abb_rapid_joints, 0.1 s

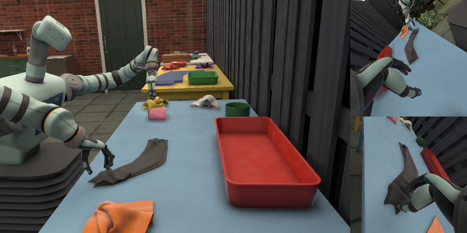R joints 33 128 -26 141 109 -21 11, 414 -266 47, 2 2 -100, 76 65 2, 37, tips 13 15 105, 18 65 105, 3 65 105. L joints 68 78 -19 103 147 -105 0, 511 254 152, 0 0 -100, -21 98 0, 50, tips 13 -8 105, 18 -71 105, 3 -71 105. Torso joints 107. Base. Camera 700 -1008 425, -6 96 -29, 100 5 -4
T_ROB_R: MoveAbsJ [32.8,128.1,-26.3,141.5,108.7,-20.6,11.0], vmax, fine, tool0;
T_ROB_R: g_MoveTo 37.4;
T_ROB_R: Set_thumb [12.7,15.1,104.6];
T_ROB_R: Set_index [17.9,64.8,105.4];
T_ROB_R: Set_middle [3.4,65.5,105.2];
T_ROB_L: MoveAbsJ [68.0,77.6,-18.7,103.4,146.7,-105.0,0.5], vmax, fine, tool0;
T_ROB_L: g_MoveTo 49.8;
T_ROB_L: Set_thumb [12.6,-8.2,104.7];
T_ROB_L: Set_index [17.7,-70.5,105.4];
T_ROB_L: Set_middle [3.4,-70.7,105.2];
Set_torso [106.9];
Set_base [0.0,0.0,0.0];

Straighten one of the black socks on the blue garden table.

T_ROB_R: MoveAbsJ [26.0,127.3,-22.2,141.6,99.3,-20.1,19.3], vmax, fine, tool0;
T_ROB_R: g_MoveTo 34.1;
T_ROB_R: Set_thumb [12.7,16.1,104.6];
T_ROB_R: Set_index [17.9,62.9,105.4];
T_ROB_R: Set_middle [3.4,64.0,105.2];
T_ROB_L: g_MoveTo 49.7;
T_ROB_L: Set_thumb [12.9,-8.2,104.9];
T_ROB_L: Set_index [17.7,-70.7,105.4];
T_ROB_L: Set_middle [3.5,-70.3,105.2];
Set_base [0.0,-0.1,0.0];
